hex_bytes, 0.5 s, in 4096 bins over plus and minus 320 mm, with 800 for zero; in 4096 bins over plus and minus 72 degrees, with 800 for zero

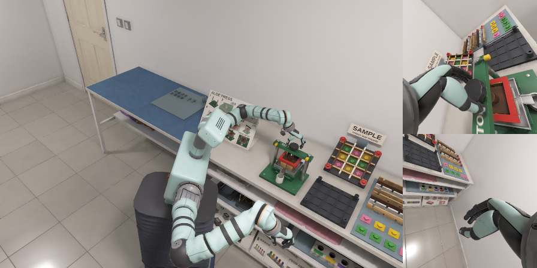R 311 928 567, -1 100 0, 100 1 -7, 17, tips 13 24 105, 20 54 105, 5 54 105. L 558 1009 1228, 0 100 0, -99 0 13, 63, tips 12 -1 105, 20 -77 106, 5 -77 105. Base. Camera 1240, 2 61 79, 100 -3 0

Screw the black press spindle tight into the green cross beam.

7FB802803800800800C7880080080080080080080080080080C7FF80980D8011AE39C800800800800800800800800800800800800
